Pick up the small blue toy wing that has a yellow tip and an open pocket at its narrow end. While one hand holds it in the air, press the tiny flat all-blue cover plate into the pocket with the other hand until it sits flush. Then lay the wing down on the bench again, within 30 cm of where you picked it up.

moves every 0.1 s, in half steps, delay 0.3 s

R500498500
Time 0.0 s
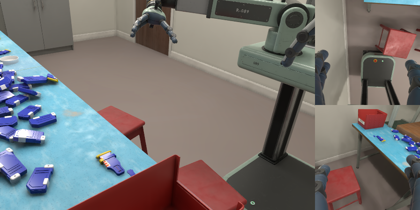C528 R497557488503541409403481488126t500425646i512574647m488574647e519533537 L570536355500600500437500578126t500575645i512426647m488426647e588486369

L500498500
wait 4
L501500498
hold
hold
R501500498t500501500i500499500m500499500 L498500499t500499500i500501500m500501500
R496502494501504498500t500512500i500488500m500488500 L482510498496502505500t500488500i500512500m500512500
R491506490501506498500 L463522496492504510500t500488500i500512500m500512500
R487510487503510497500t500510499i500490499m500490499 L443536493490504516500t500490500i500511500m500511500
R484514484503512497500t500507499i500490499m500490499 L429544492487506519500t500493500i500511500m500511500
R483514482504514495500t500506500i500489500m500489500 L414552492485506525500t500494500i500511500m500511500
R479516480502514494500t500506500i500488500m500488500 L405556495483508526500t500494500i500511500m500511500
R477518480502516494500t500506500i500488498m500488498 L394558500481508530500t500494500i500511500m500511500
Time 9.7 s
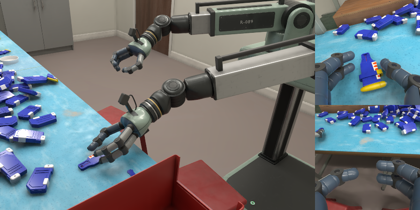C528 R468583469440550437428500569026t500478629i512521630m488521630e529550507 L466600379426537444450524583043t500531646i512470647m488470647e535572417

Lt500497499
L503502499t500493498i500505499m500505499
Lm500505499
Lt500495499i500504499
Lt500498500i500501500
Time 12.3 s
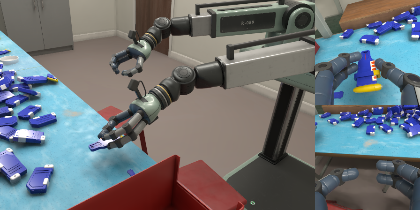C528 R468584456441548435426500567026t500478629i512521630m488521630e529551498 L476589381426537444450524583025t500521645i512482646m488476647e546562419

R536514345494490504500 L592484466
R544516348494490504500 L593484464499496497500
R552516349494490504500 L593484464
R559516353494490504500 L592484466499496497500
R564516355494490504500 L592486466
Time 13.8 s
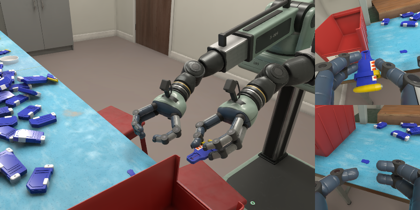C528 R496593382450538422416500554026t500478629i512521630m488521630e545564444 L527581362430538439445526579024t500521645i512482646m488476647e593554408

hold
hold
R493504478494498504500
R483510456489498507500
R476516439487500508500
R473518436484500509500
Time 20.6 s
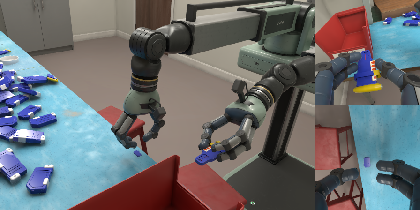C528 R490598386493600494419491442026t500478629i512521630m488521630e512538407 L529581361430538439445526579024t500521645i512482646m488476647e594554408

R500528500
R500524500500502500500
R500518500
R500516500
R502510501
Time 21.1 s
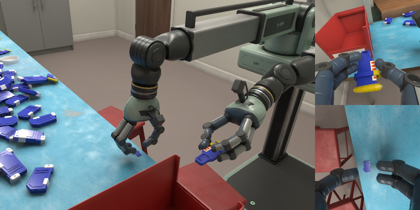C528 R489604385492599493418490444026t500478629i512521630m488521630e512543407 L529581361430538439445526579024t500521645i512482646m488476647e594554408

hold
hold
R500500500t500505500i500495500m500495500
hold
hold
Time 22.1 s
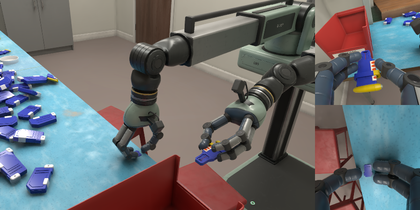C528 R489607386492599493417490444013t500484629i512514630m488514630e512545407 L529581361430538439445526579024t500521645i512482646m488476647e594554408

Rt500503500i500495500m500495500
Rt500504500i500495500m500495500
Rt500499500i500501500m500496500
Rt500500499i500500499m500501500
Rt500503499i500497499m500499499
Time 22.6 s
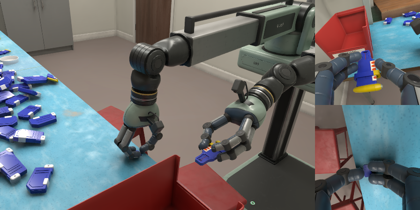C528 R489607386492599493417490444003t500487629i512507630m488507630e512545407 L529581361430538439445526579024t500521645i512482646m488476647e594554408

hold
hold
R500494500m500498500
R500488500t500501500i500499500
R500482500t500501500i500499500
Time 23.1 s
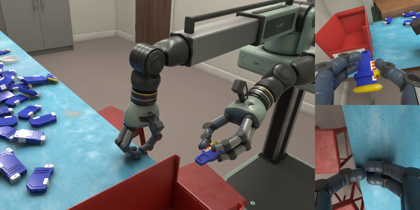C528 R489607385492599493417490444000t500491628i512504629m488505629e512545407 L529581361430538439445526579024t500521645i512482646m488476647e594554408

R502478501t500502500i500499500m500499500
R502474501i500499500m500499500
R500472500i500499500m500498500
R500478500i500498500
Rt500501500
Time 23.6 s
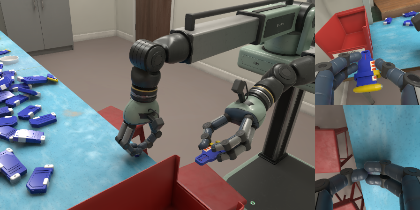C528 R489604386492599493417490444000t500492628i512503629m488504629e512542407 L529581361430538439445526579024t500521645i512482646m488476647e594554408

Rt500502499
Rt500501500i500499500
Ri500500499 Lm500507498
Ri500500499
R502500501499502504500t500499500i500502500m500502500
R504502501494504511500t500491502i500511501m500511501
R506506502490506516500t500484501i500520501m500516500
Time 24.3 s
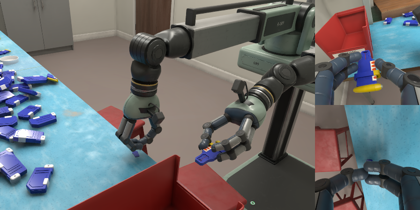C528 R489601386492599493417490444000t500492629i512503630m488503630e512540407 L529581361430538439445526579024t500521645i512482646m488477647e594554408

R507506504488508521500t500482502i500516501m500519501
R507504504492508518500i500514500m500515500
hold
R502500501498502506500
Rt500499500m500502500
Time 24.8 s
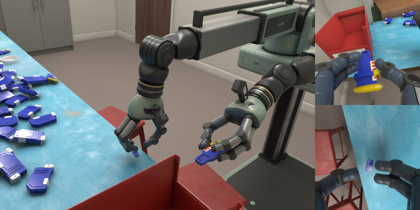C528 R490602386481597488417478449033t500473631i512523631m488524630e519542410 L529581361430538439445526579024t500521645i512482646m488477647e594554408

Rt500500498
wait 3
R500508500
R500518500
R500524500
R499524502
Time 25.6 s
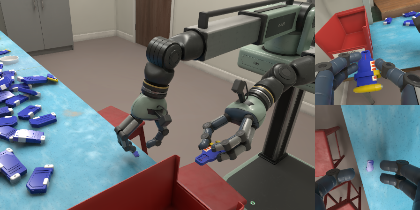C528 R490603386479597488417476450037t500472629i512526630m488526630e521543411 L529581361430538439445526579024t500521645i512482646m488477647e594554408

R500518500
R500514500
hold
R502504501t500501500
Rt500503500i500498500m500498500
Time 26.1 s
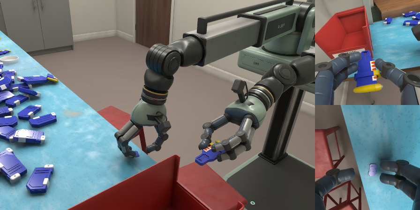C528 R490607386480597488417476450037t500472629i512526630m488526630e521547411 L529581361430538439445526579024t500521645i512482646m488477647e594554408

R503498503i500497500m500497500
R503498503i500498500m500499500
R505498504t500502500i500498500m500499500
Rt500502499i500498499m500498499
R506498502
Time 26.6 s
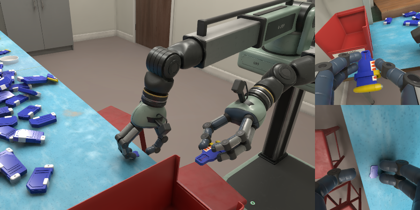C528 R490608386479597488417476450033t500475629i512524630m488524630e521547411 L529581361430538439445526579024t500521645i512482646m488477647e594554408

Rt500502500i500498500
R506496502t500501500i500499500m500499500
Rt500503501i500497501m500497501
R503496503t500503501i500496501m500496501
R503496503t500503501i500496501m500496501
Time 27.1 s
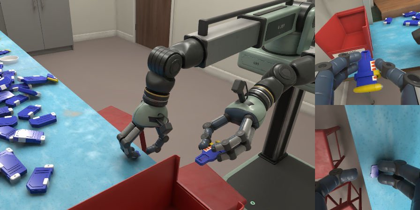C528 R491608387479597488417476450028t500477629i512522630m488523629e522547411 L529581361430538439445526579024t500521645i512482646m488477647e594554408

R505496504t500503500i500495500m500495500
Rt500503500m500496500
R506498502t500503500i500495500m500495500
Rt500503500i500495500m500495500
R502498501t500503500i500495500m500495500
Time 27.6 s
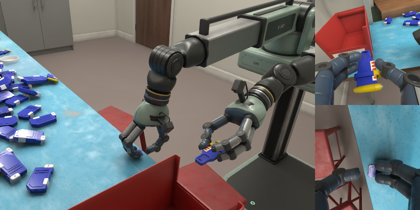C528 R492607387479597488417476450019t500481630i512517631m488517630e523547412 L529581361430538439445526579024t500521645i512482646m488477647e594554408

Rt500504500i500495500m500495500
Rt500504500i500495500m500495500
Rt500499500i500495500m500500501
Rt500500499i500499500m500499500
Rt500502498i500499499m500498498
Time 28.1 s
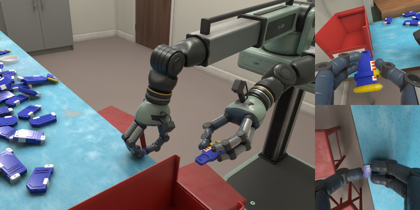C528 R492607387479597488417476450007t500486630i512510631m488511631e523546412 L529581361430538439445526579024t500521645i512482646m488477647e594554408

Rt500504498m500497498
R502498501i500498499
R501494503
R501488503
R501480503m500496498
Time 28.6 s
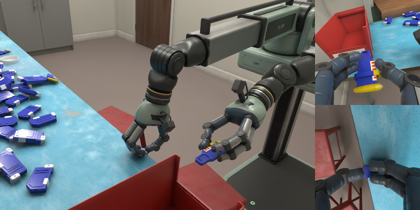C528 R492607387479597488417476450006t500487629i512509630m488511631e523546412 L529581361430538439445526579024t500521645i512482646m488477647e594554408

R502472501t500502500
R502470501
R502476501
hold
hold
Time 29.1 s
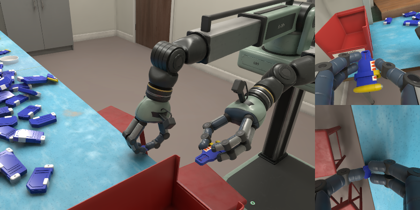C528 R493603388479597488417476450006t500487629i512509631m488511631e523543413 L529581361430538439445526579024t500521645i512482646m488477647e594554408

hold
hold
R494486504495522496500 L485498506498508499500
R490476509492544493500 L471498511496516501500
R487468514489562490500 L459498515495524502500
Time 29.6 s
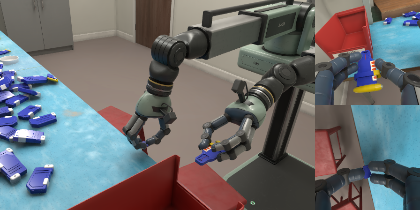C528 R493602388480597488417476450006t500487629i512509631m488511631e523542413 L529581361430538439445526579024t500521645i512482646m488477647e594554408

R487464519487568489500 L452498517494528504500
R487464521487572489500 L449498520494532504500
R487464519487570489500i500497498 L446498522494532504500
R488468517489564490500 L451496519494530504500
R491472514490556492500 L456496517494526504500
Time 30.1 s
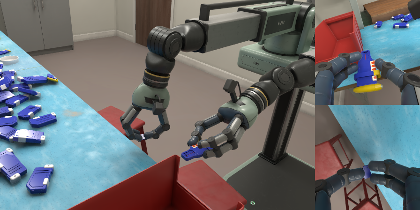C528 R490596391481597488402480492006t500487629i512509631m488511631e521537415 L519581365420535451459528587024t500521645i512482646m488477647e591555405

R491474514492550493500 L459496514494524504500
R491474514492550493500 L459496514494522504500
R491472514492550493500 L459496515494524504500
R493470514492554493500 L457496521494526504500
R492468516491560490500 L452496530494528506500
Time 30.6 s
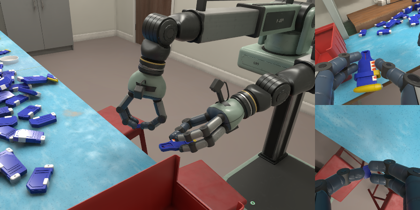C528 R488591394482598489405486528006t500487629i512509631m488511631e518532417 L511581368412531464473530591024t500521645i512482646m488477647e587557400

R492466518491566490500 L448496539494530506500
R489464520489570490500 L448500554494532506500
R489462520489570490500 L451502564494532506500
R490464522489570490500 L453502569494530506500
R492464523491570490500 L456502567494528504500
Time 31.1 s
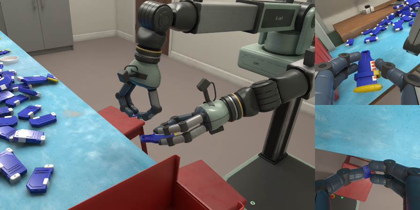C528 R487584397483598489425494566006t500487629i512509631m488511631e516527420 L501581375406527480490533594024t500521645i512482646m488477647e581559397

R492462523491572490500 L463502559496524505500
R493462521491572490500 L468504550497520503500
R491464520491570490500t500501500m500495497 L475502542497516503500
R492468516491566490500 L481502531497514501500
R493476508492560491500
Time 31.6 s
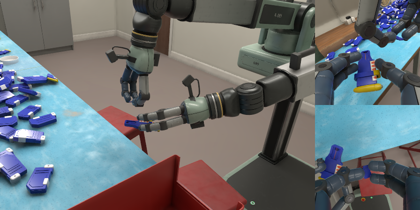C528 R485577402485598490471505596006t500487629i512509631m488511631e514520423 L492582389403523498507537593024t500521645i512482646m488477647e574562399

R494490498494548494500
R495506484496532494500 L499498504
R496518473497520497500
R498524470
R499522472
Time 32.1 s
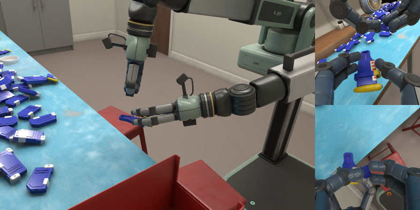C528 R483574402487599490507511599006t500486629i512509630m488510631e511517424 L490582392403523503512538592024t500521645i512482646m488477647e572563400

hold
hold
hold
hold
R499504491
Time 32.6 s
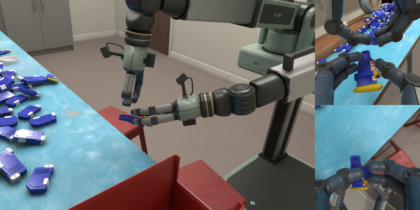C528 R483578398487599490510511599006t500486629i512509630m488510631e510520420 L490582392403523503512538592024t500521645i512482646m488477647e572563400

R496508482500502500500
R496512475
R496514475
R497514478
R497514484500502500500
R498512489
